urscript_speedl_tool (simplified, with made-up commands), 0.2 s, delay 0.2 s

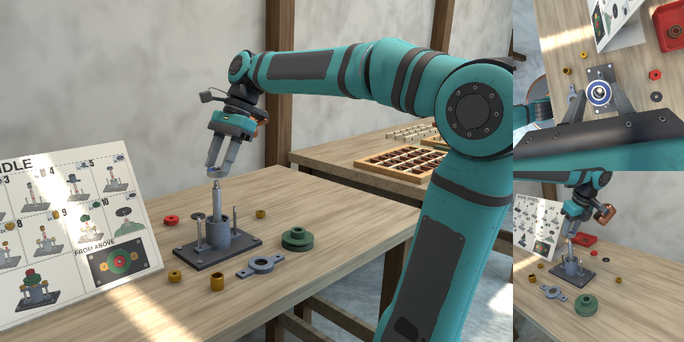R -88 279 909, -34 89 -30, -67 0 75, 46. Base. Camera 489, 0 31 95, 100 0 0

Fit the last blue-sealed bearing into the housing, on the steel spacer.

speedl(in_tool([0.003, 0.000, 0.001, 0.00, 0.00, 0.00]), a=5)
rq_move(171)
set_base([0.000, 0.000, 0.00])
